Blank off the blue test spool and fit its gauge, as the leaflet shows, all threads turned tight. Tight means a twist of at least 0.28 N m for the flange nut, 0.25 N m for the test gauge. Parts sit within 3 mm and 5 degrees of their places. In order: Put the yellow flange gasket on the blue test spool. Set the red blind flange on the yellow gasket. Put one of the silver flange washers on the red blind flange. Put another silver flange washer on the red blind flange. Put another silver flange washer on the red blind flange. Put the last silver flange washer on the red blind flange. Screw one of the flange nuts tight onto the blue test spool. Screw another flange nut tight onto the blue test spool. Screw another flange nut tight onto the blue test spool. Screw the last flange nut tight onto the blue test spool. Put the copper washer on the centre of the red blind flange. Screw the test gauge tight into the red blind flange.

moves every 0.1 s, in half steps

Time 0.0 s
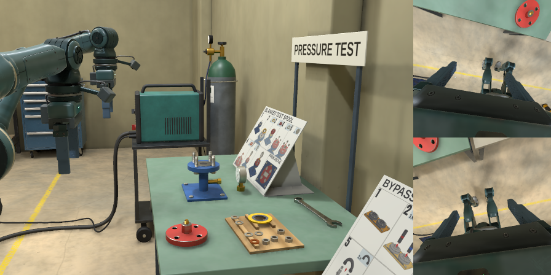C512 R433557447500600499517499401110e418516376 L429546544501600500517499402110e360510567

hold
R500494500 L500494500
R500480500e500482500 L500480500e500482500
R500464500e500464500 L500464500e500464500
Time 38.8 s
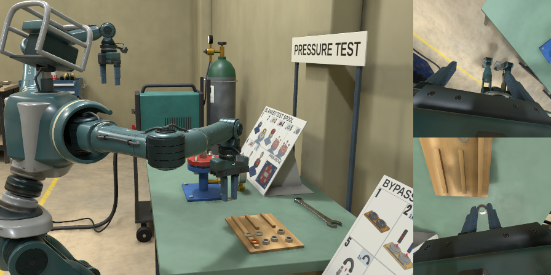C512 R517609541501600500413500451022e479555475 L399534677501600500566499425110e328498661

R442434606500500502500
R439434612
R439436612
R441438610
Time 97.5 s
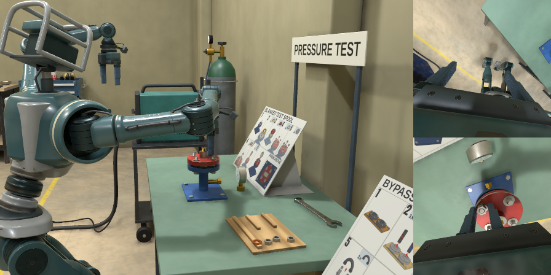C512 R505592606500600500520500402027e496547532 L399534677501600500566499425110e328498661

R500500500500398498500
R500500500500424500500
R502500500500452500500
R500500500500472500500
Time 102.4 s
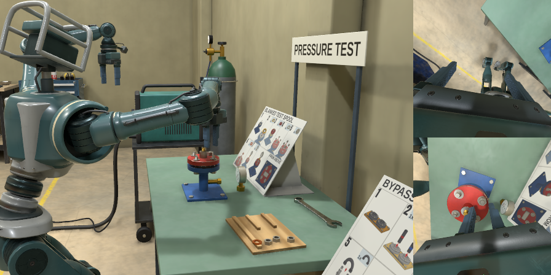C512 R506583603500600500575500566030e494538530 L399534678501600500566499425110e328498661

R536486412500470500500
R547512387500464500500
R552526379500464500500
R552532377500464498500
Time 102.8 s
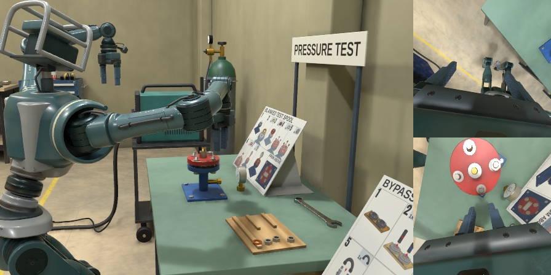C512 R515584582500600500557500582030e494541511 L399534677501600500566499425110e328498661

R550536377500464498500
R553538373498464500500
R552536377498464500500
R552536375498464500500
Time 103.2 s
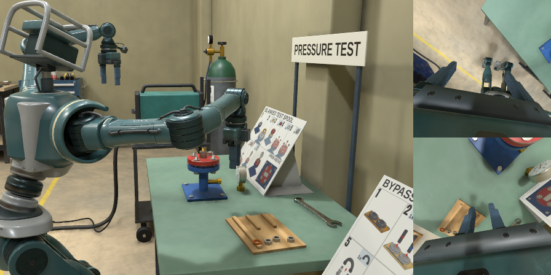C512 R525591555499600500534500594030e488548491 L399534677501600500566499425110e328498661

R550536377500464498500
R550538377500462498500
R552538375498462498500
R552538377498464500500
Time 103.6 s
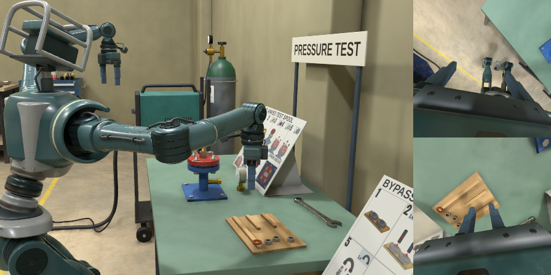C512 R535599529500600500508500600030e481553478 L399534677501600500566499425110e328498661

R552536377498464500500
R550538381498462498500
R545542390500462498500
R533544419500468500500
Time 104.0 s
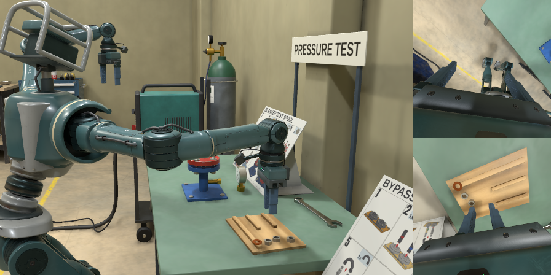C512 R545607504500600500481500598030e477555473 L399534677501600500566499425110e328498661

R519546454498474500500
R508534485498482498500
R502516498
hold
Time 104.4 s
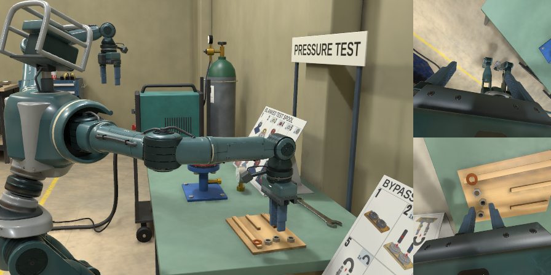C512 R548614497500600500468500595030e477556473 L399534677501600500566499425110e328498661

hold
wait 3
R500500502
hold
hold
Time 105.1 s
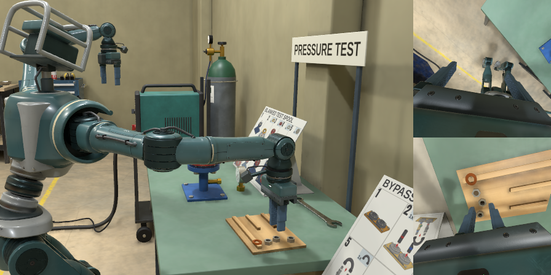C512 R548614498500600500469500595030e477556473 L399534677501600500566499425110e328498661

hold
R498518500
R498534500500498500500
R498536500
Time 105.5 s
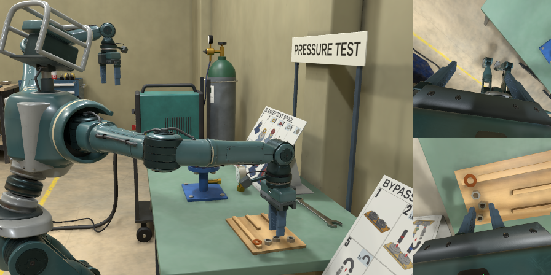C512 R547619498500600500468500595030e477556473 L399534677501600500566499425110e328498661

R500528500
R500522500
R500516500
R500510500
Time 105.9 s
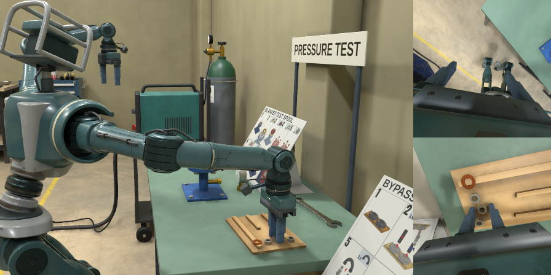C512 R547623498500600500468500595030e477557474 L399534677501600500566499425110e328498661

hold
R500502500
R500500500500500500480
hold
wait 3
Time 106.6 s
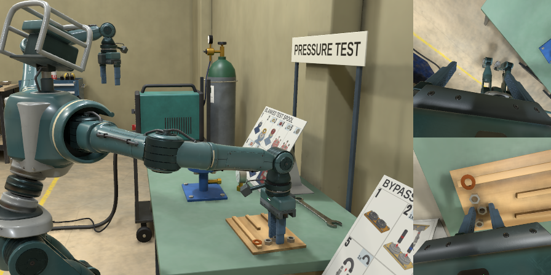C512 R547623498500600500468500595030e478557474 L399534677501600500566499425110e328498661

hold
hold
hold
hold
hold
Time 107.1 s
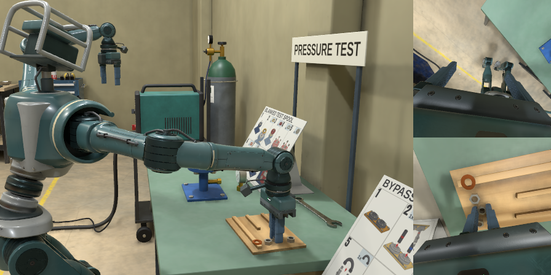C512 R547623498500600500468500595018e478557474 L399534677501600500566499425110e328498661

R500486500
R498470504500496500500
R488458519500474500500
R478456538500446500500
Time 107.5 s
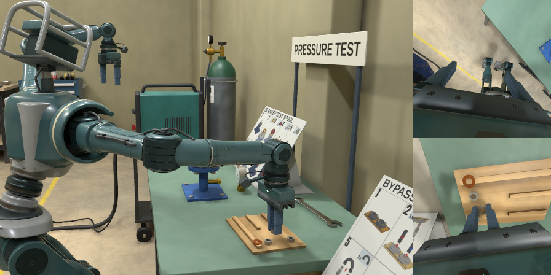C512 R546617501500600500456500590018e477556473 L399534677501600500566499425110e328498661

R463458560500420500500
R453460577500404500500
R446462586500396500500
R443464590500394500500
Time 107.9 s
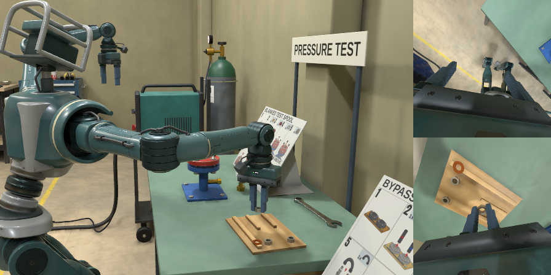C512 R536608517501600500408501539018e476555472 L399534677501600500566499425110e328498661

R444468588500394500500
R444468588500394500500
R443468590500394500500
R443468590498396500500e526488533 Le500500500
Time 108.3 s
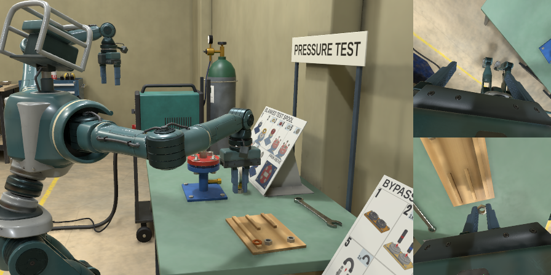C512 R524602536501600500407501464018e479555475 L399534677501600500566499425110e328498661

R443468590498394500500e528482539
R446466588500394500500
R444466588500394502500
R443466590500394502500
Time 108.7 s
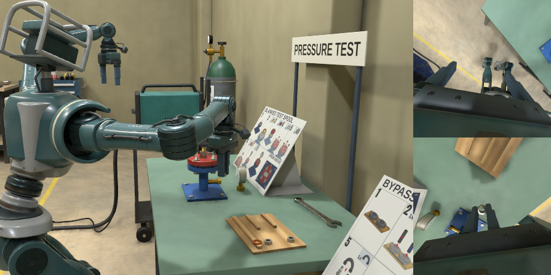C512 R513595555500600500459500409018e485552484 L399534677501600500566500425110e328498661

R443466590500392500500
R443466590500394500500
R443468590500394500500
R446468588500394500500e523476579
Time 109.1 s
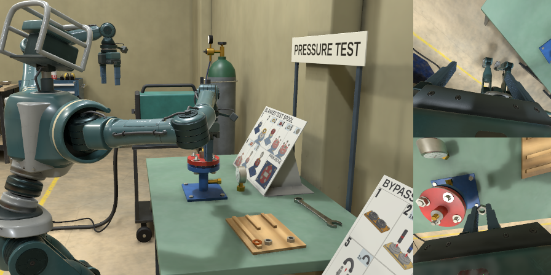C512 R501588574500600499535499406018e492549499 L399534677501600500566500425110e328498661

R449470581502394500500e517478576
R454476571502396500500e512482570
R468492553500414500500
R480504534500438500500
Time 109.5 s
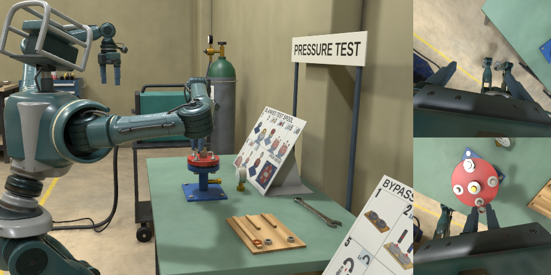C512 R493584587500600499586500448018e495545514 L399534678501600500566499425110e328498661

R490506515502466500500
R498504504
hold
hold
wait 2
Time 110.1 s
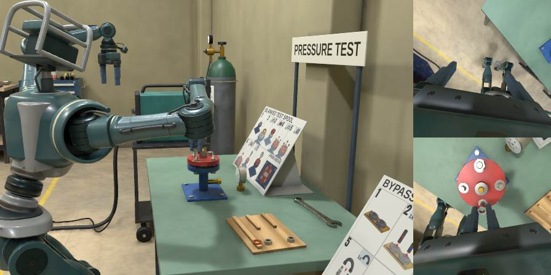C512 R493585589500600500590501457018e495546515 L399534677501600500566499425110e328498661

hold
R500500498
hold
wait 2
R502506500
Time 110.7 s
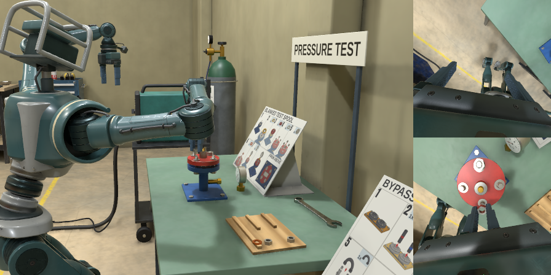C512 R493585588500600500590500457018e495546515 L399534677501600500566499425110e328498661

R502512500
R502516500
R500514500
R500512500
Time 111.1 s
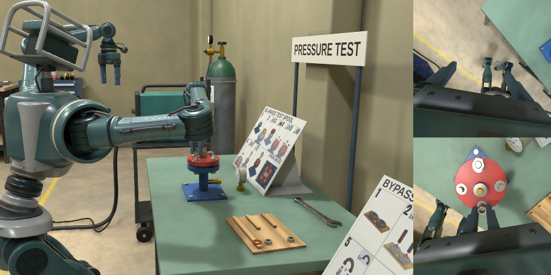C512 R493588588500600500590500457018e495547515 L399534677501600500566499425110e328498661

R500510500
R500510500
R500508500
R500506500
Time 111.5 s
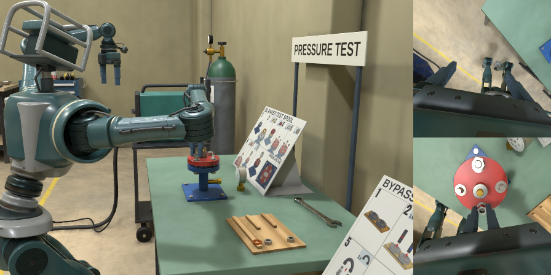C512 R493590588500600501590501457018e495548515 L399534677501600500566499425110e328498661

R500504500
hold
hold
R500500500500546500500
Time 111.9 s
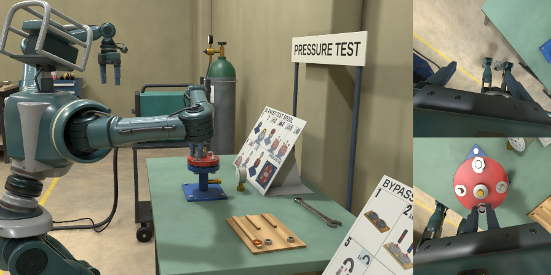C512 R493590589500600500589501454018e495548515 L399534677501600500566499425110e328498661

R500500500500592500500
R500500500500612500500e498488498
R500500500500614502500
R500500500500614502500
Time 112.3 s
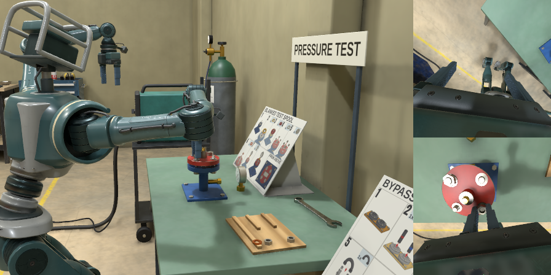C512 R493590588500600500528500404018e495546514 L399534677501600500566499425110e328498661

R500500500500616502500
R500500502500614502500
R500500502500614502500
R500500502502614502500e498488498
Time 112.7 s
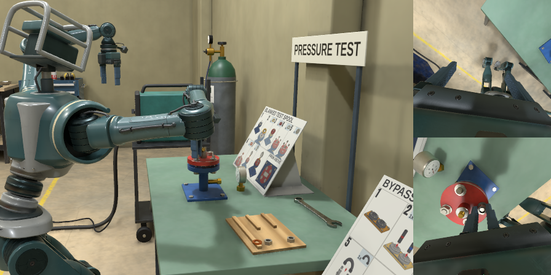C512 R493590588501600500448500415018e495546515 L399533677501600500566499425110e328498661

R500500502502614502500
R500500502502614502500
R500500502502614502500
R500500502502614502500
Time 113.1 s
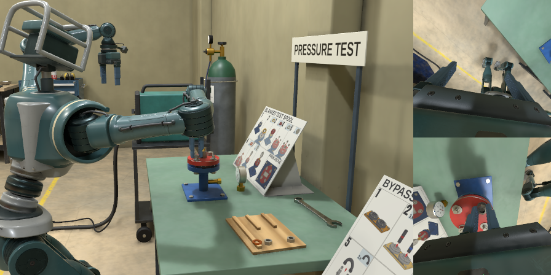C512 R493590588500600500402500481018e495544514 L399534677501600500566499425110e328498661

R500500502502614502500
R500500502500614502500e498488500
R502500502500614502500
R502500502502614502500
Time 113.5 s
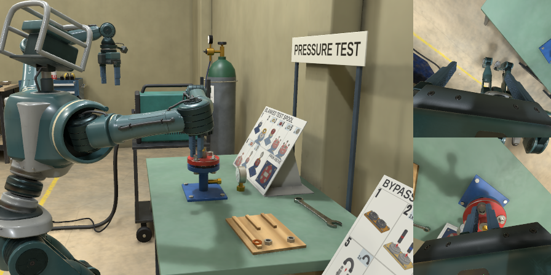C512 R493590588500600499419500559018e495543514 L399534677501600500566499425110e328498661

R502500502502616502500
R502500502500616502500
R502500502500614502500e498490500
R502500502500616502500
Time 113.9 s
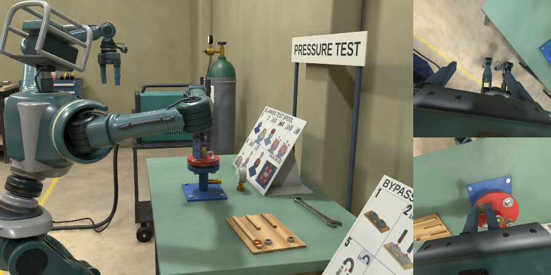C512 R493590588500600499489501599018e494542514 L399534677501600500566499425110e328498661

R502500502500616500500
R502500502500616500500
R502500502500614502500
R502500500500614502500e498490500
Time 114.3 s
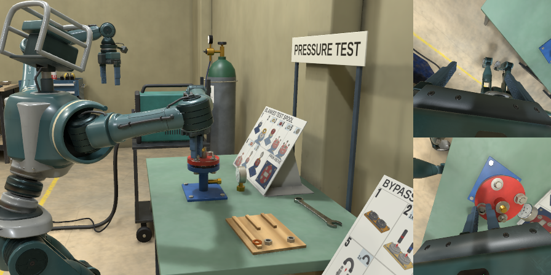C512 R493590589499600500567501575018e494540514 L399533677501600500566499425110e328498661

R502500500500606500500
R502500500500570500500
hold
hold
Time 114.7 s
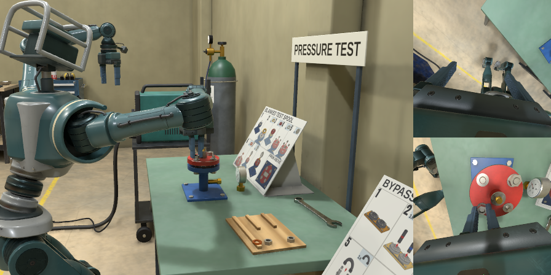C512 R493590589500600500591500542018e494539514 L399534677501600500566499425110e328498661

hold
R500500500500500500510
R500500500500500500509
hold
hold
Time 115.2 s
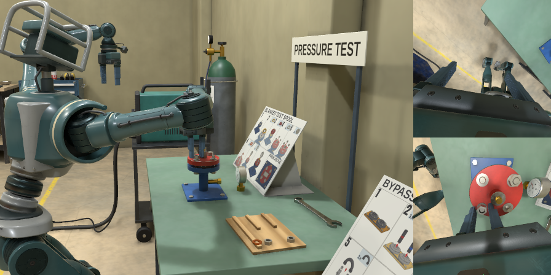C512 R493590589500600500591500541027e494539514 L399534677501600500566499425110e328498661

R500500500500476500500
R500500500500432500500
R500500500500398498500
R500500500500386498500e500502498
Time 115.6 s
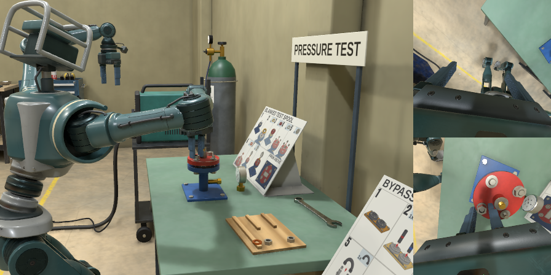C512 R493590589500600500566500575027e494540514 L399534677501600500566499425110e328498661

R500502500500384500500
R500500500500386500500
R500500500500386498500
R500500500500386498500
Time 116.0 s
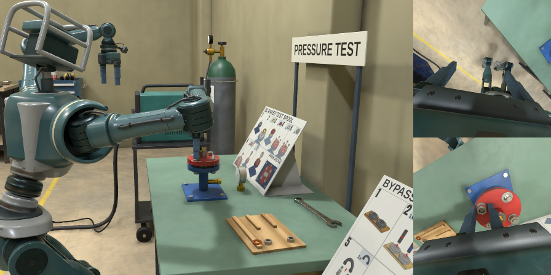C512 R493590589500600500489500599027e494542514 L399534677501600500566499425110e328498661

R500500500500384500500e500502498
R500500500500384500500
R500500500500384498500
R500500500500384498500
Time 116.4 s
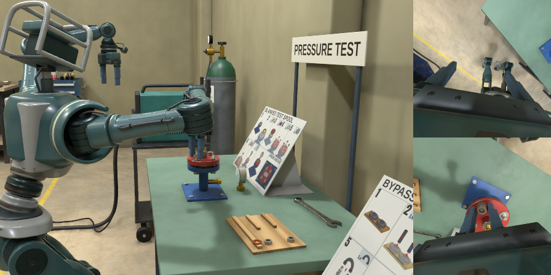C512 R493590589500600500419500558027e495543514 L399534677501600500566499425110e328498661

R500500500500386500500
R500500500500386500500e500502498
R500500500500386498500
R500500500500386498500
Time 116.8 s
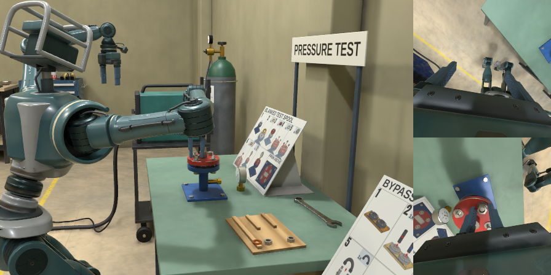C512 R493590589500600500402500479027e495544514 L399534677501600500566499425110e328498661

R500500500500386500500
R500500500500384500500
R500500500500384500500e500500500
R500500500500386498500
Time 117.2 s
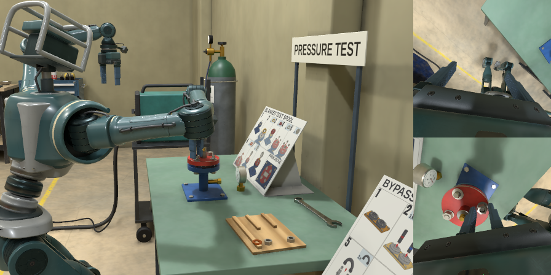C512 R493590589500600500450500413027e495545515 L399533677501600500566499425110e328498661

R500500500500386498500
R500500500500384500500
R500500500500386500500
R500500500500384498500
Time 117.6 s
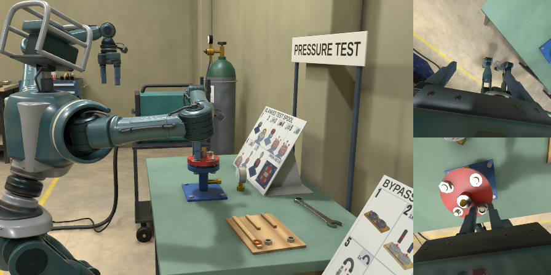C512 R493590589500600500530500405027e495547515 L399534677501600500566499425110e328498661

R500502500500398498500e500500500
R500500500500426500500
R500498500500454500500
R500500500500472500500
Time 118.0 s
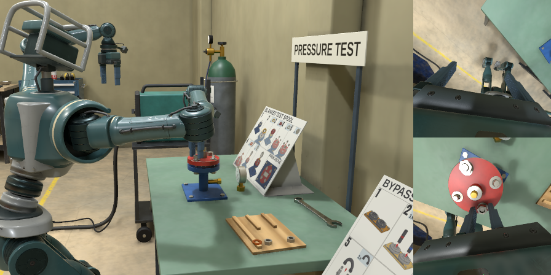C512 R493590589500600500577500437027e495547515 L399534677501600500566499425110e328498661

R500502500500486500500
R500500500500494500500
hold
hold
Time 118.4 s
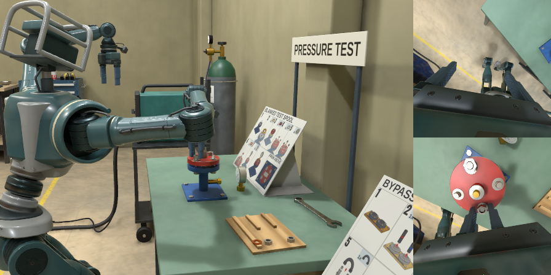C512 R493590588500600500582500442027e495548515 L399534677501600500566499425110e328498661

R500500500500500500483
hold
hold
hold
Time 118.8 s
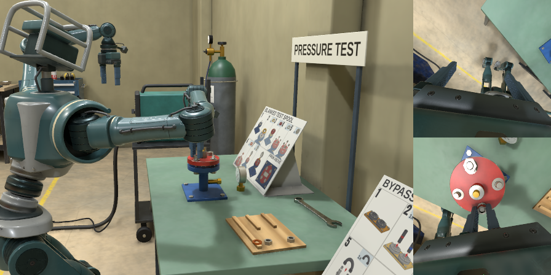C512 R493590588500600500582500442018e495547515 L399534677501600500566499425110e328498661

hold
hold
R500500502500526500500
R500500502500568500500
R500500502500600500500
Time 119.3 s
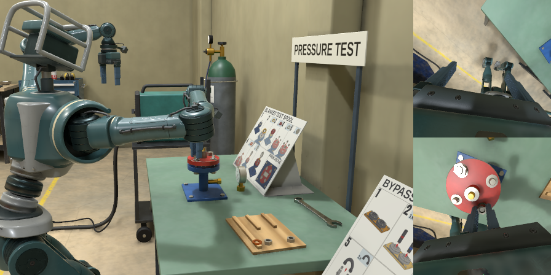C512 R493590588500600500560500420018e495547515 L399533677501600500566499425110e328498661

R500500500500610502500e498490496
R500500500500612502500
R500500502500612502500
R500500502500614502500
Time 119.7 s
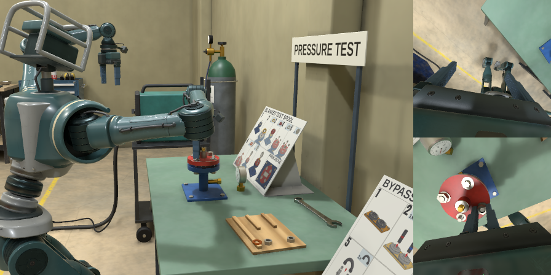C512 R493590588500600500483500402018e495546515 L399533677501600500566499425110e328498661

R500500502502612502500
R500500502502612502500
R500500502502610502500e498490498
R500500502500612500500
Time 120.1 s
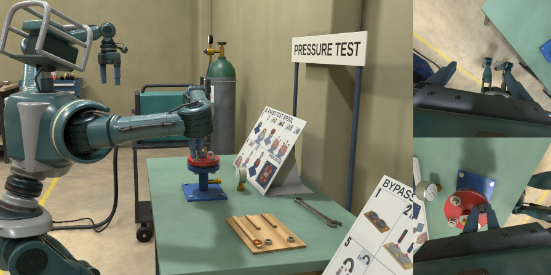C512 R493591588500600500417500445018e495545514 L399533677501600500566499425110e328498661

R500500502500614500500
R500500502502612502500
R500500502502610502500
R500500502500612500500e498490498
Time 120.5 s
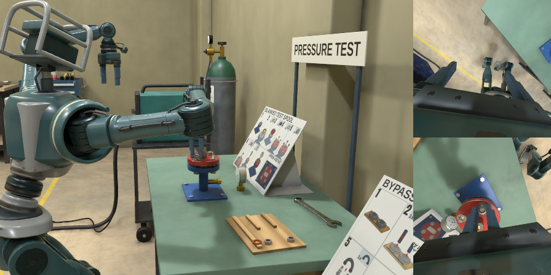C512 R493591588500600500403500523018e495544514 L399534677501600500566499425110e328498661

R500500502500612500500
R500500502502614502500
R500500502502612502500
R500500502500612502500
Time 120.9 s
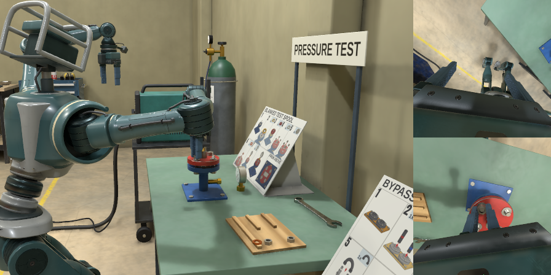C512 R493591588500600499450501587018e495543514 L399533677501600500566499425110e328498661

R500500502500610502500e498490498
R500500502502612502500
R500500502502614502500
R500500502502612502500
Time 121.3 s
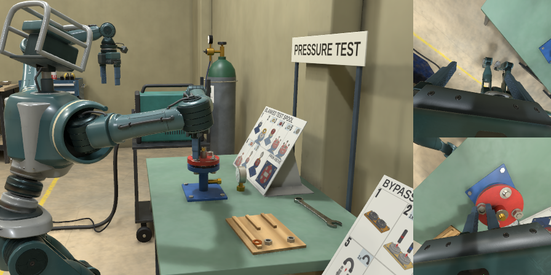C512 R493591588500600500529500596018e494541514 L399533677501600500566499425110e328498661

R500500502500612502500e498490498
R500500502500612502500
R500500502502612502500
R500500500502588500500
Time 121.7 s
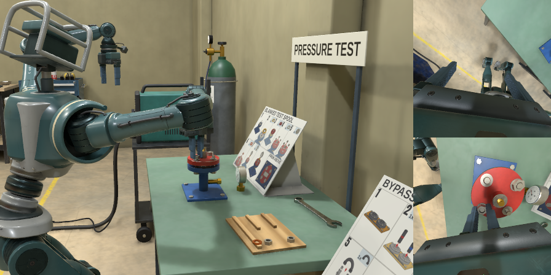C512 R493591588500600500589500546018e494540514 L399534677501600500566499425110e328498661

R500500500500544500500
hold
hold
R500500502500500500510
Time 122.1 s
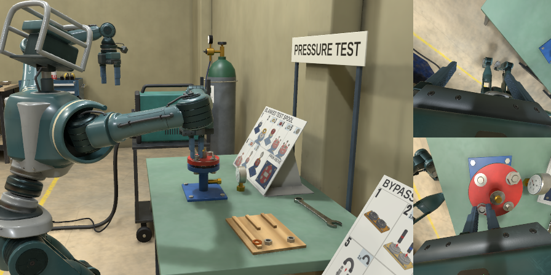C512 R493591588500600500593500536018e494539514 L399534677501600500566499425110e328498661

R500500502500500500509
R500500500
hold
R500500498500492500500
